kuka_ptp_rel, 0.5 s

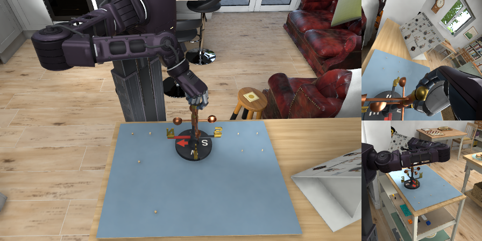R joints 120 72 -118 132 66 -63 60, 439 -222 235, -1 0 -100, 99 12 -1, 18, tips 10 23 104, 20 54 105, 5 53 105, -8 34 49, -18 34 44. Torso joints 767. Base. Camera 732 -639 721, -43 51 -74, 77 64 -1

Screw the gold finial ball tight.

PTP_REL {A1 14.52, A2 -31.87, A3 -22.26, A4 -6.45, A5 16.46, A6 -15.19, A7 68.50}
GRIP(3.0)
SET_thumb({thumb_x 1.0, thumb_y 0.2, thumb_z -0.5})
SET_ring({ring_x 0.0, ring_y 0.9, ring_z -0.7})
SET_little({little_x -0.3, little_y 1.0, little_z -1.0})
